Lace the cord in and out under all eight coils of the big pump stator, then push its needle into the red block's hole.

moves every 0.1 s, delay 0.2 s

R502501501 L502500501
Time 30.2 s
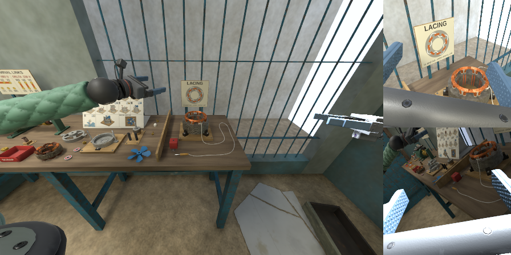C532 R604547339413507549549529582110e662646239 L460536399559507580577526441110e321555298

hold
L504499501500501499500
L508497500501503497500
L513496499502505496500
L518494498502507494500
L522493496502509492500
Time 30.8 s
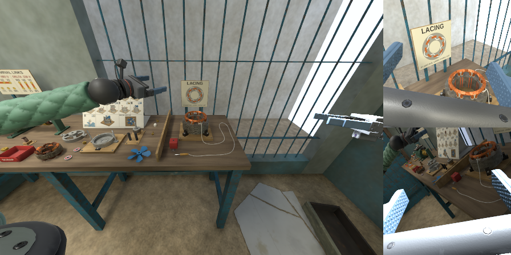C532 R604547339413507549549529582110e662646239 L464535398564502577574524438110e321555300

L525492493503511492500
R501501500 L530491490503513491500
Re501498504 L534492487502516491500e505505512
L537494483501518492500e505504513
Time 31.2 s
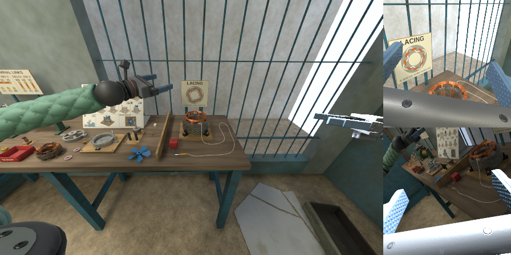C532 R604547339413507549549529582110e662646239 L473532395574492567567518428110e324560306

L542494476501522492500e508507517
L545499472501525494500e510509521
L543505469500526498500
L544511463498527502500
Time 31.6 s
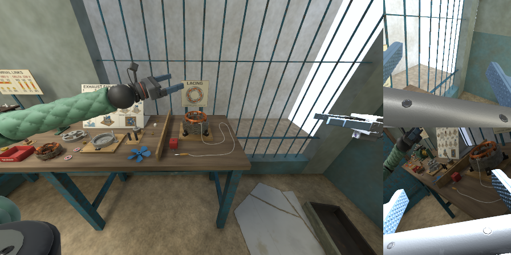C532 R604547339413507549549529582110e662646239 L490530385589482541543513411110e329563316

L542517460497528505500e517509525
L540526458496528509500e520512527
L536536458496527514500e521509527
L532543458496527519500e522504528
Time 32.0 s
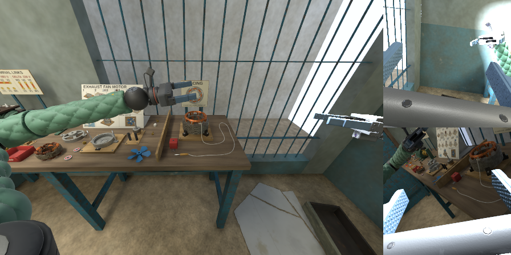C532 R604547339413507549549529582110e662646239 L509540365600492496497510401110e337565329

L525547463496524523500e521499526
L519554466497521527500e524498526
L513559472498518531500e525494526
L506561480500514534500e526490525
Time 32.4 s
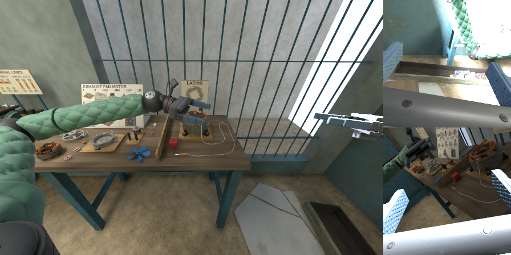C532 R603547339413507549549529582110e662646239 L518558351592520466465499406110e349565342

L500559489503510536500e526488524
L494556498505505536500e524488521
L489552505507501536500e523485520
R501501500 L486545512509498535500e524485518
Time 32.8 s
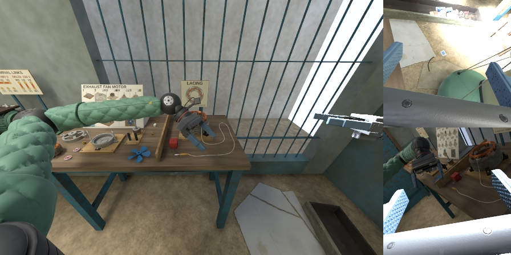C532 R603547339413507549549529582110e662646239 L518584345563563454457479412110e362560355

L484538518512495534500
L483532523514493532500
L483524525515491528500
L483517526516491525500
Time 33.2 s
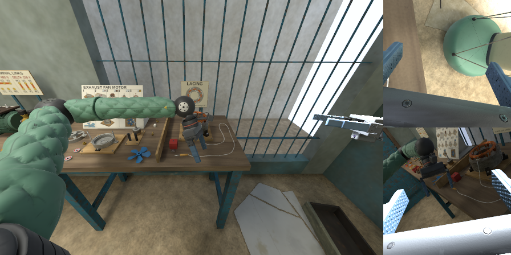C532 R603548339413507549549529582110e661647238 L511603353525592470475476406110e374553363

L484511527516490522500
L486506525515491518500
L488502521514492515500
L491500518513492513500
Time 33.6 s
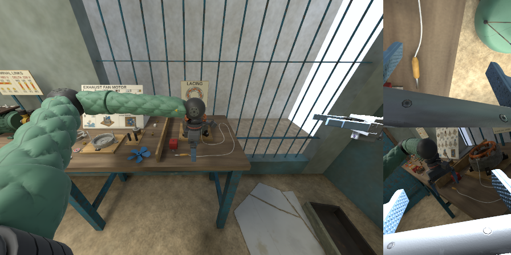C532 R603548339413507549549529582110e661646238 L503608365496600494495494400110e382546368

L493499515511494510500
L495498511508496507500
L496498507505497504500
L499499503
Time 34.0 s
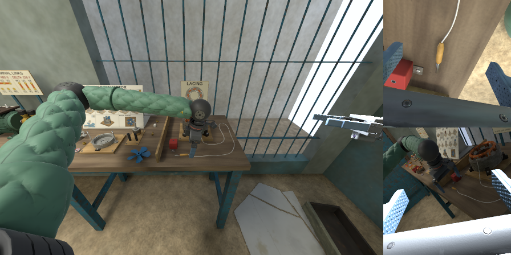C532 R603548339413507549549529582110e661646238 L500608372480598509504510401110e388542370

L501500500501500501500
hold
hold
hold
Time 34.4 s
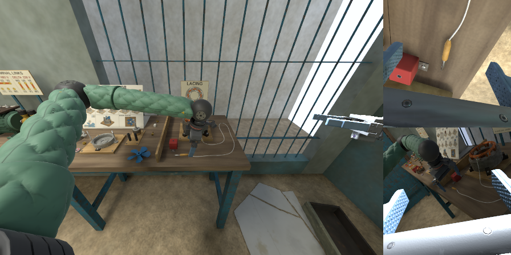C532 R603548339413507549549529582110e661646238 L499608373478597511505512401110e389541370

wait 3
L501500499
hold
hold
L498506499500499500460
L496511499500498500460
L494515500500498500460
L493517501500499500460
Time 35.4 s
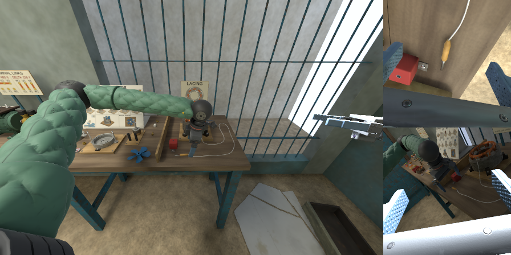C532 R603548339413507549549529582110e661646238 L498610372478597511507512401109e388543370

L494518501500499500460
L496517501500499500460
L497516501500500500472
L498515501
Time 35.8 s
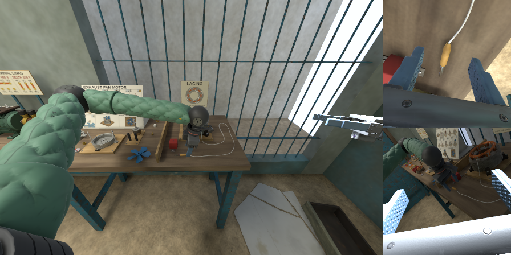C532 R603548339413507549549529582110e662646238 L496617373478597510508512401038e385547369

L498511500
L499506500
L500503500
L501502500500500500479
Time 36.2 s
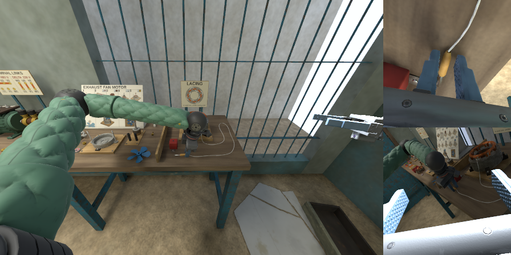C532 R603548339413507549549529582110e661646238 L494622373478597510508512401021e384549369

hold
hold
hold
L501499500
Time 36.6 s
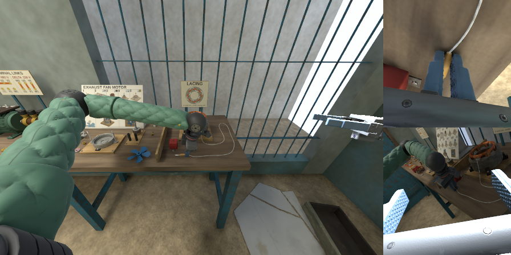C532 R603548339413507549549529582110e661646238 L494623373478597510508512401010e384550369

L502491500500501500500
L505481501500503500500
L512472504500508500500
L520466508500513501500
L528465512501516502500e517479506
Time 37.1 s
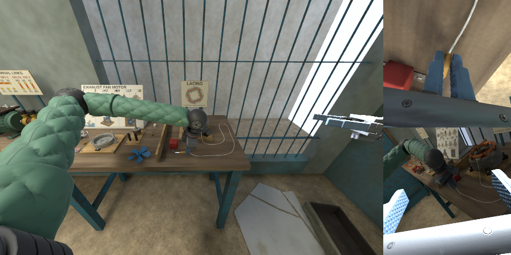C532 R603548339413507549549529582110e662646238 L498613375480597512499512401010e386546370

L534467516501519502500
L537471518501521502500
L538474521501522502500
L540479523501522502500
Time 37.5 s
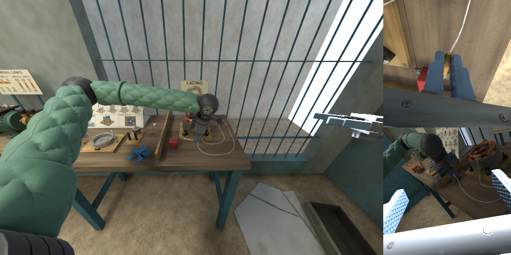C532 R603547339413507549549529582110e662646239 L512599382481596519470512406010e398537374

L540483524501521503500e528490508
L538487524501519503500e526489506
L534491523501517503500
L527495520501513502500
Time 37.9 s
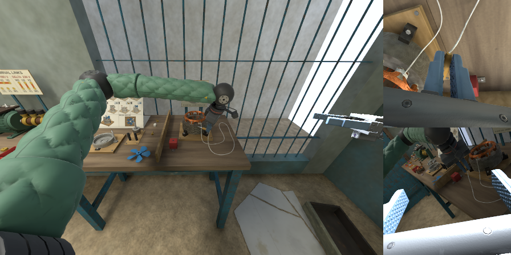C532 R603548339413507549549529582110e662646239 L527592392483596524445511417010e413532378

L521496516501510501500
L515499512501508501500
L510500507501505501500
L506500503
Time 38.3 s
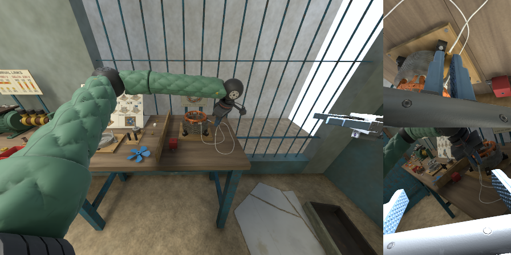C532 R603547339413507549549529582110e662646239 L537591399485595528431510428010e422531380

hold
hold
hold
hold
L498506500499500498500
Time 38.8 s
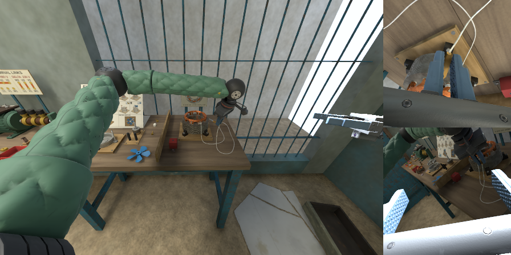C532 R603547339413507549549529582110e662646239 L538591400485595528430510429010e423531380

L496513502497500496500
L492516506496500495500
L490515509496500496500
L489510510497500497500
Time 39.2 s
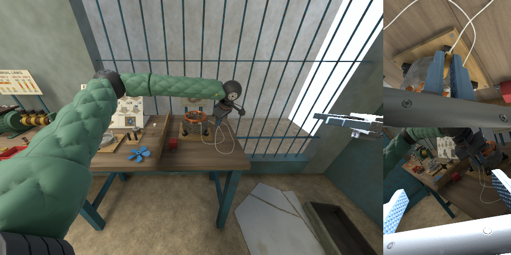C532 R603547339413507549549529582110e662646239 L535596402490597524431511429010e419535380

L489505509
L487501511
L484500515
L482500518
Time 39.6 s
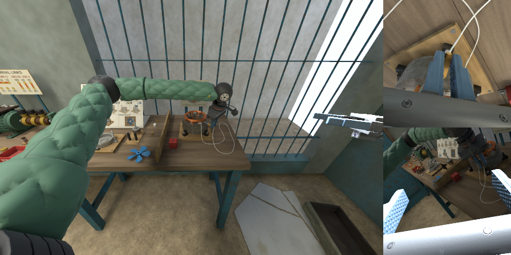C532 R603547339413507549549529582110e662646239 L530598407492597522431511428010e412538379

L481500518e479500494
L487501512
L495501505500500500514
L499501501
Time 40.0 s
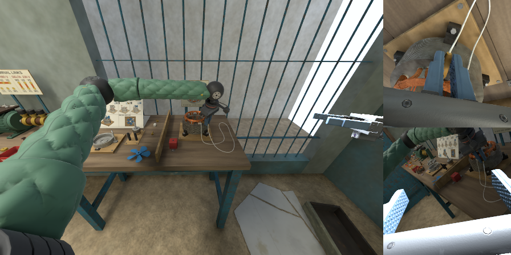C532 R603548339413507549549529582110e662646238 L523599414492597522431511428010e407539377

hold
hold
L501498499
L502491497
